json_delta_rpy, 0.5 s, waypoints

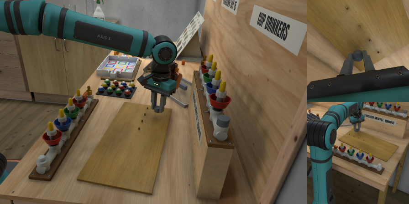R 725 144 50, 0 0 -100, -85 53 0, 26. Camera 729 -625 496, -3 88 -48, 100 6 6

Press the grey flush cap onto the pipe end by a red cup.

{"arm": {"position": {"x": -104.5, "y": -136.5, "z": 24.4}, "rotation": {"roll": 0.0, "pitch": -0.3, "yaw": -30.5}, "grip": 0.01}}
